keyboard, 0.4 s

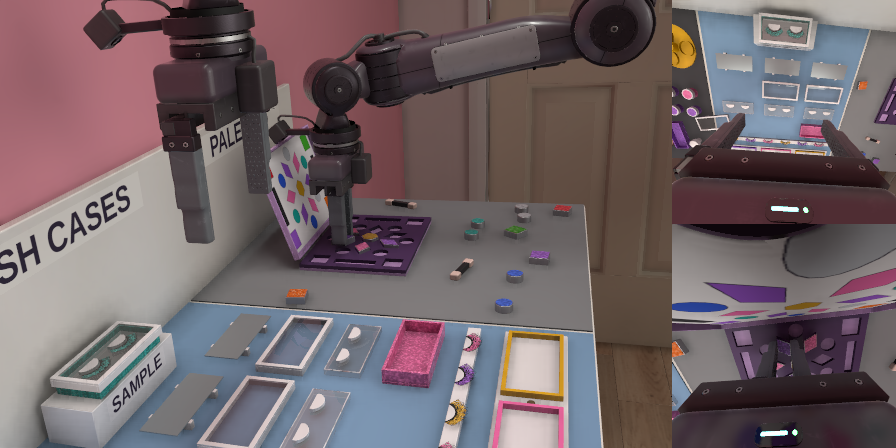R -16 365 954, 0 100 0, 31 0 95, 18. L -100 183 566, 0 100 0, 29 0 96, 110. Base. Camera 391, -2 35 94, 100 7 0

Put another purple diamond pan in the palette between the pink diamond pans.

R> f4 z10
